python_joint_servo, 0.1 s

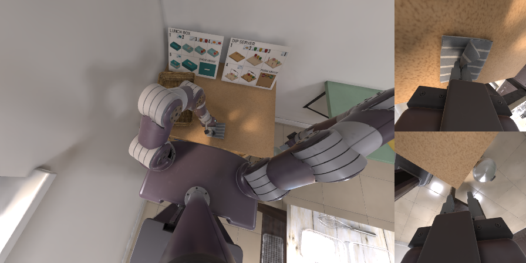R joints 44 31 32 102 0 13 -89, 309 -427 963, 1 -1 -100, 71 -71 1, 34. L joints -18 41 75 51 82 23 -58, 375 -7 825, 2 -42 -91, 5 -91 42, 6. Torso joints 844. Base. Camera -3 12 1693, 35 9 -93, 25 -97 0
right.servo_j([0.763, 0.547, 0.563, 1.785, 0.002, 0.232, -1.552])
right.gripper.move(0.034)
left.servo_j([-0.318, 0.723, 1.305, 0.889, 1.423, 0.407, -1.004])
left.gripper.move(0.006)
torso.move(0.844)
base.move(0.000, 0.000, 0.000)

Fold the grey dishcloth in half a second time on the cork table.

left.servo_j([-0.319, 0.716, 1.297, 0.903, 1.415, 0.403, -0.995])
left.gripper.move(0.004)
